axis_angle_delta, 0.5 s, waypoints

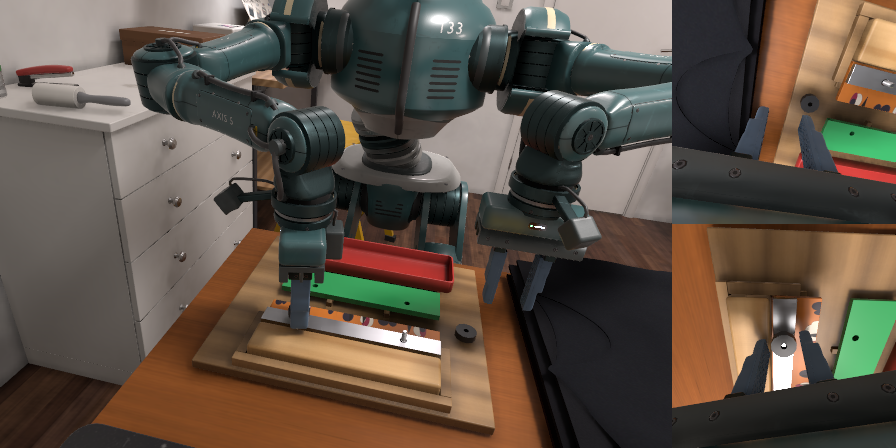R 516 -70 58, 0 1 -100, -97 -26 0, 35. L 458 176 91, 0 0 -100, 0 -100 0, 35. Base. Camera 936 34 400, -88 -14 -46, -20 98 8

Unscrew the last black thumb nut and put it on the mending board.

right position: 0.0 0.0 0.0; rotation: 0.05 0.35 -0.93 0.1; gripper: 2.3
left position: 0.0 0.0 0.0
base: 0.0 0.0 0.0
